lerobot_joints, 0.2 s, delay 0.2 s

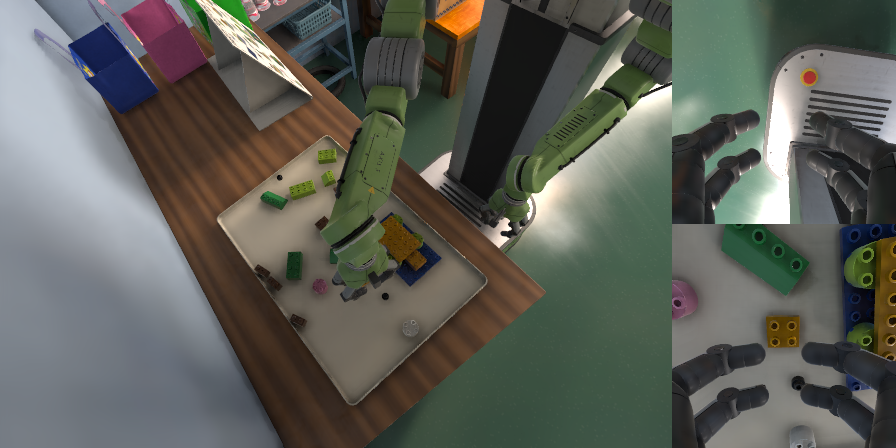R joints -35 36 30 26 143 113 7, 549 135 803, 0 0 -100, -99 15 0, 25, tips 18 -20 130, 18 20 130, -18 20 131, -18 -20 130. L joints -7 -46 4 105 160 73 -97, 125 193 559, 0 0 -100, 11 -99 0, 40, tips 18 28 146, 18 -28 146, -18 -28 146, -18 28 146. Torso joints 664. Base. Camera 640 332 1516, -15 -43 -89, -77 62 -17
{"right_j1.pos": -35.3, "right_j2.pos": 36.0, "right_j3.pos": 30.3, "right_j4.pos": 25.9, "right_j5.pos": 143.2, "right_j6.pos": 112.7, "right_j7.pos": 6.8, "right_grip.pos": 20, "right_thumb_x.pos": 18.2, "right_thumb_y.pos": -20.5, "right_thumb_z.pos": 130.5, "right_index_x.pos": 18.4, "right_index_y.pos": 20.5, "right_index_z.pos": 130.1, "right_middle_x.pos": -18.4, "right_middle_y.pos": 20.2, "right_middle_z.pos": 130.5, "right_ring_x.pos": -18.4, "right_ring_y.pos": -20.2, "right_ring_z.pos": 130.3, "left_j1.pos": -6.6, "left_j2.pos": -46.3, "left_j3.pos": 3.7, "left_j4.pos": 104.7, "left_j5.pos": 159.7, "left_j6.pos": 73.1, "left_j7.pos": -97.5, "left_grip.pos": 31, "left_thumb_x.pos": 18.4, "left_thumb_y.pos": 27.9, "left_thumb_z.pos": 146.2, "left_index_x.pos": 18.4, "left_index_y.pos": -27.7, "left_index_z.pos": 146.4, "left_middle_x.pos": -18.4, "left_middle_y.pos": -27.7, "left_middle_z.pos": 146.4, "left_ring_x.pos": -18.4, "left_ring_y.pos": 27.7, "left_ring_z.pos": 146.4, "t1.pos": 663.8, "forward.pos": 0.0, "left.pos": 0.0, "turn_left.pos": 0.0}

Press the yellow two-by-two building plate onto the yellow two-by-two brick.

{"right_j1.pos": -35.3, "right_j2.pos": 36.0, "right_j3.pos": 29.5, "right_j4.pos": 26.2, "right_j5.pos": 143.6, "right_j6.pos": 111.6, "right_j7.pos": 7.3, "right_grip.pos": 20, "right_thumb_x.pos": 18.3, "right_thumb_y.pos": -21.1, "right_thumb_z.pos": 130.1, "right_index_x.pos": 18.4, "right_index_y.pos": 20.4, "right_index_z.pos": 130.2, "right_middle_x.pos": -18.4, "right_middle_y.pos": 20.5, "right_middle_z.pos": 130.7, "right_ring_x.pos": -18.4, "right_ring_y.pos": -20.5, "right_ring_z.pos": 130.4, "left_j1.pos": -6.5, "left_j2.pos": -46.2, "left_j3.pos": 3.7, "left_j4.pos": 104.7, "left_j5.pos": 159.7, "left_j6.pos": 73.2, "left_j7.pos": -97.5, "left_grip.pos": 32, "left_thumb_x.pos": 18.4, "left_thumb_y.pos": 28.2, "left_thumb_z.pos": 146.2, "left_index_x.pos": 18.4, "left_index_y.pos": -28.2, "left_index_z.pos": 146.4, "left_middle_x.pos": -18.4, "left_middle_y.pos": -28.2, "left_middle_z.pos": 146.4, "left_ring_x.pos": -18.4, "left_ring_y.pos": 28.2, "left_ring_z.pos": 146.4, "t1.pos": 663.7, "forward.pos": 0.1, "left.pos": 0.1, "turn_left.pos": 0.0}
